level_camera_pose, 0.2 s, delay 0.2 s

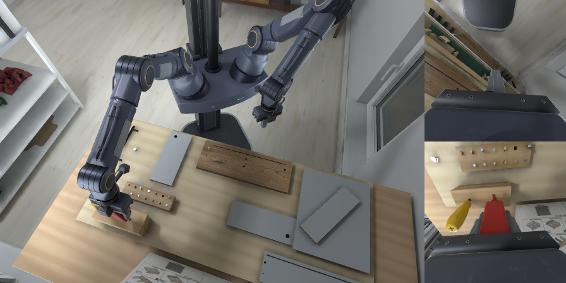R -312 807 209, -4 99 -14, 96 0 -29, 42. L 211 899 614, 0 100 -1, 93 0 36, 0. Base. Camera 988, -1 86 51, 100 2 0
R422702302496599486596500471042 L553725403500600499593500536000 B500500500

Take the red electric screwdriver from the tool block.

R423688303496599486596500471032 L553725404500600499593501536000
